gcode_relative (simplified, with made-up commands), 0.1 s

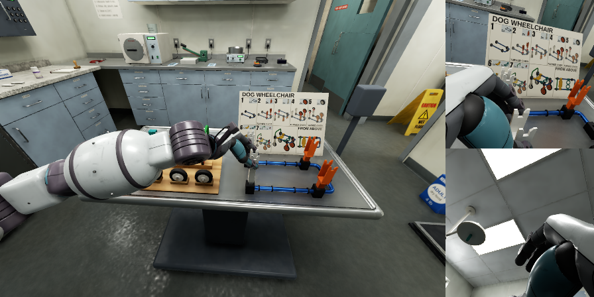R 599 -557 308, 57 81 13, 0 -16 99, 50, tips 22 23 153, 30 93 155, 6 93 155. L 690 -72 160, 4 -70 -71, -100 -3 -2, 31, tips 22 -32 153, 34 -84 154, 9 -85 154. Base. Head 3 36. Camera 262 5 511, 81 4 -59, 5 -100 0

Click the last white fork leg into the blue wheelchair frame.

T1 G91 G1 X0.0 Y0.0 Z0.0 A0.0 B0.0 C0.0 S51.0
T2 G91 G1 X0.0 Y0.0 Z-5.6 A0.0 B0.0 C0.0 S14.6
T2 M100 (thumb) 1.5 -12.6 -7.5
T2 M100 (index) -1.0 6.6 -3.0
T2 M100 (middle) -0.5 6.1 -3.6
